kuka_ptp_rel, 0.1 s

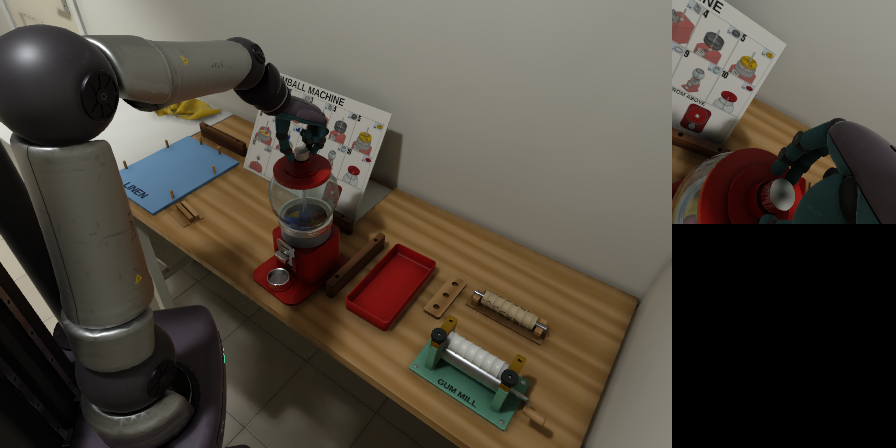R joints -57 10 7 99 -31 44 52, 332 412 324, 0 -1 -100, 88 48 -1, 35, tips 15 22 124, 24 72 126, 6 71 125, -10 40 66, -22 39 59. Torso joints 685. Base. Camera 264 -356 823, 13 73 -67, 98 -18 0

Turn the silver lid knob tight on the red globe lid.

PTP_REL {A1 4.10, A2 -0.07, A3 2.17, A4 -0.01, A5 8.80, A6 -1.66, A7 -14.80}
GRIP(34.4)
